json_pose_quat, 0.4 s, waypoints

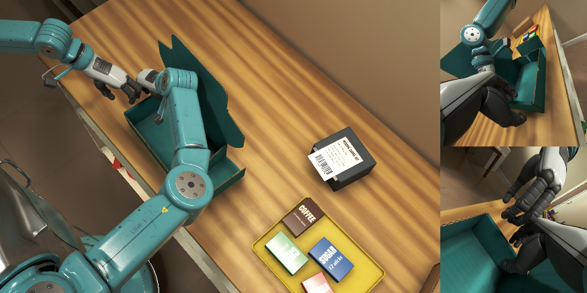R 529 117 853, 13 10 -99, -8 99 9, 39, tips 16 20 124, 22 74 125, 5 74 125. L 448 148 900, 4 -6 -100, -55 83 -7, 40, tips 15 -19 124, 21 -74 126, 4 -75 126. Base. Camera 217 -461 1858, 29 31 -90, 71 -71 -2
{"right": {"position": [0.529, 0.117, 0.853], "rotation": [0.066, -0.035, 0.996, 0.049], "gripper": 0.039, "thumb": [0.016, 0.020, 0.124], "index": [0.022, 0.074, 0.125], "middle": [0.005, 0.074, 0.125]}, "left": {"position": [0.448, 0.148, 0.900], "rotation": [0.010, -0.291, 0.956, -0.036], "gripper": 0.040, "thumb": [0.015, -0.019, 0.124], "index": [0.021, -0.074, 0.126], "middle": [0.004, -0.075, 0.126]}, "base": [0.000, 0.000, 0.000]}

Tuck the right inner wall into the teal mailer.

{"right": {"position": [0.523, 0.049, 0.893], "rotation": [0.049, 0.029, 0.996, 0.063], "thumb": [0.015, 0.019, 0.124]}, "left": {"position": [0.455, 0.137, 0.910], "rotation": [0.008, -0.269, 0.962, -0.034], "thumb": [0.015, -0.020, 0.124], "index": [0.021, -0.074, 0.125]}}
